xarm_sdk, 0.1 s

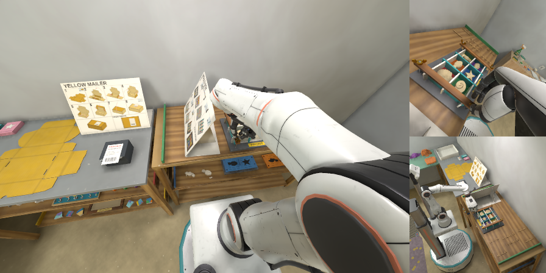R 434 -100 129, 0 7 -100, 10 -99 -7, 13, tips 21 49 177, 33 84 178, 8 83 178, -14 57 94, -30 55 85. Base. Camera 16 144 652, 64 -10 -76, -16 -99 0
arm.set_servo_cartesian([433.6, -100.2, 129.1, -176.1, -0.5, 5.7])
arm.set_gripper_position(82)
arm.move_thumb(21.4, 49.1, 176.6)
arm.move_index(33.5, 83.7, 178.1)
arm.move_middle(8.5, 83.3, 178.2)
arm.move_ring(-13.9, 56.9, 93.7)
arm.move_little(-30.0, 55.4, 84.6)
base.move(0.0, 0.0, 0.0)

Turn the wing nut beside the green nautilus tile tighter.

arm.set_servo_cartesian([433.9, -99.9, 115.7, -176.1, -0.5, 4.2])
arm.set_gripper_position(84)
arm.move_thumb(21.3, 48.9, 176.6)
arm.move_index(33.5, 83.5, 178.2)
arm.move_middle(8.5, 83.5, 178.3)
arm.move_ring(-13.9, 57.6, 93.0)
arm.move_little(-30.4, 55.5, 84.1)
